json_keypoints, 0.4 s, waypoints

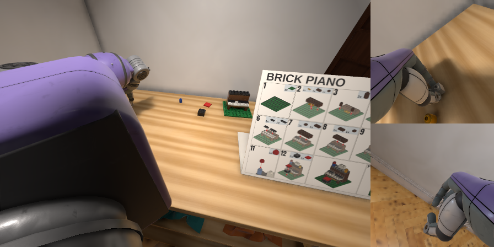R 454 -491 327, 0 0 -100, 76 -65 0, 7, tips 17 31 107, 18 63 108, 6 44 74, -10 40 66. L 211 699 22, 0 0 -100, 75 -66 0, 4, tips 15 -33 125, 16 -60 126, 6 -43 74, -10 -40 66. Base. Head 60 40. Camera 171 73 392, 38 66 -64, 87 -50 0
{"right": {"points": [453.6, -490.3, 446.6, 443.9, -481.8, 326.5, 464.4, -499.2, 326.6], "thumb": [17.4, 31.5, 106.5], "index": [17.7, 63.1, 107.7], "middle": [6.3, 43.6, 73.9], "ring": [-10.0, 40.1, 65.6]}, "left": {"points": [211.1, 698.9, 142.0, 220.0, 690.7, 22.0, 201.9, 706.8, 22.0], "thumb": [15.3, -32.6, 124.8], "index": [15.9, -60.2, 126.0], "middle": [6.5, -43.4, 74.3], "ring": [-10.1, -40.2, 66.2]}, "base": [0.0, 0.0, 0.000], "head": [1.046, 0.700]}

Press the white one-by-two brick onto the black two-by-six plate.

{"right": {"points": [453.7, -490.4, 446.6, 444.2, -482.1, 326.5, 464.4, -499.2, 326.6], "thumb": [17.4, 32.3, 106.5], "index": [17.6, 62.9, 107.5], "middle": [6.3, 43.7, 74.2], "ring": [-10.0, 40.3, 65.4]}, "left": {"points": [217.8, 694.5, 153.7, 224.6, 688.0, 33.7, 209.7, 701.4, 33.8], "thumb": [17.2, -51.9, 117.4], "index": [18.9, -40.4, 118.1], "middle": [6.5, -43.5, 69.6], "ring": [-10.1, -40.2, 61.4]}, "base": [0.1, 0.0, 0.000]}
